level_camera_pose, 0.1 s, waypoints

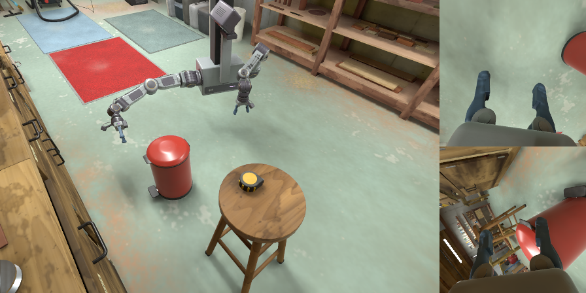R -510 936 941, 38 48 -79, -21 88 43, 72. L 162 910 1177, 0 100 0, -95 0 -32, 72. Base. Camera 1381, 2 72 69, 100 -3 0
R373734485538548421479588543072 L541728544500600500405500468072 B500500500

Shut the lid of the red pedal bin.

done
